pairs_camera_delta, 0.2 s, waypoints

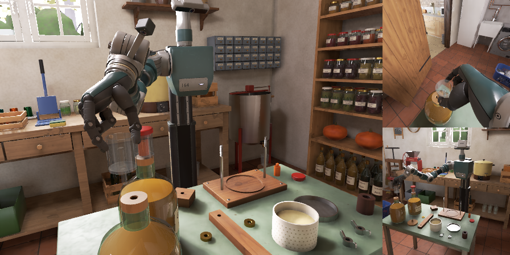R -120 21 421, 41 88 -22, -74 18 -65, 27, tips 15 18 124, 16 75 125, 6 46 63, -10 42 56, -22 42 51. Base. Camera 455, -4 -97 -24

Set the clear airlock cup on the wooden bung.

position x=+13 y=+6 z=-14 rotation rx=-0.1 ry=+0.0 rz=-0.1 grip=-15 thumb thumb_x=+3 thumb_y=+18 thumb_z=-4 index index_x=+2 index_y=-18 index_z=-4 middle middle_x=+0 middle_y=+0 middle_z=+0 ring ring_x=+0 ring_y=+0 ring_z=+0 little little_x=+1 little_y=+0 little_z=+0 | base forward=+0 left=+0 turn_left=+0.0
